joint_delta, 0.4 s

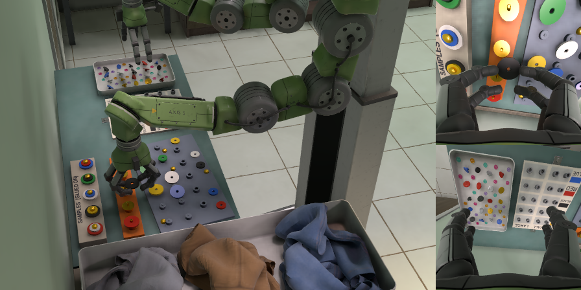R joints 35 -28 96 47 115 154 -10, 395 -419 163, 0 0 -100, 0 100 0, 126, tips 18 -74 147, 18 74 147, -18 74 147, -18 -74 147. L joints -14 6 58 37 45 -126 61, 559 75 61, 0 -1 -100, -100 -5 0, 31, tips 18 24 131, 18 -23 131, -18 -18 130, -18 18 130. Torso joints 711. Base. Camera 803 1208 1174, -30 -70 -65, -92 38 0

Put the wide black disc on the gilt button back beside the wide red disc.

R500499502498500499500500r500500500 L564537462498494505433485t500496498i500507497m500501499r500499499 B500500500
